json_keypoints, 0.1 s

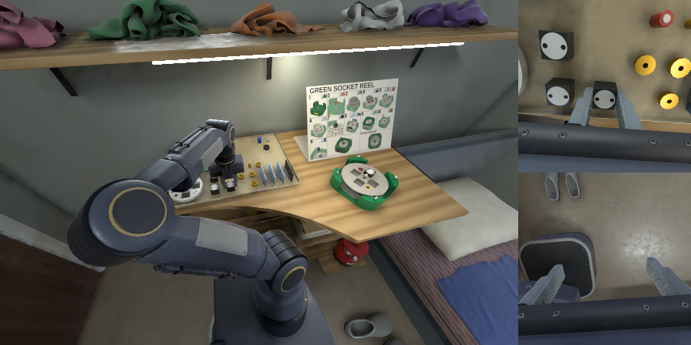R 328 -348 842, 0 0 -100, 0 -100 0, 110. L -39 497 812, 1 0 -100, 100 2 1, 30. Base. Head 78 47. Camera -14 78 1309, 14 67 -73, 98 -20 0
{"right": {"points": [327.7, -348.6, 962.0, 327.6, -283.5, 842.1, 327.6, -413.5, 841.9]}, "left": {"points": [-39.6, 496.5, 931.7, -13.8, 497.2, 811.9, -63.5, 496.1, 811.5]}, "base": [0.0, 0.0, 0.000], "head": [1.370, 0.821]}

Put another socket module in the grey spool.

{"right": {"points": [327.5, -348.7, 962.0, 327.4, -283.5, 842.1, 327.4, -413.5, 842.0]}, "left": {"points": [-38.7, 496.3, 931.5, -27.8, 496.6, 811.5, -47.8, 496.2, 811.4]}, "base": [0.1, 0.0, 0.000], "head": [1.369, 0.821]}
